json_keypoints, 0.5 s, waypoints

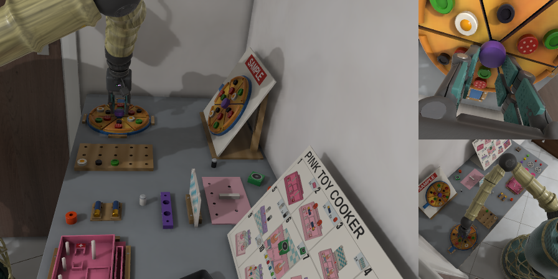R 678 125 53, 10 28 -96, -93 36 1, 34. Camera 280 -1102 683, 47 73 -50, 87 -48 11
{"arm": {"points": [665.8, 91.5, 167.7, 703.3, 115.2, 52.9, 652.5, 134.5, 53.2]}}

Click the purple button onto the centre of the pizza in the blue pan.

{"arm": {"points": [665.5, 91.8, 153.4, 698.5, 117.1, 38.6, 656.7, 133.0, 38.8]}}
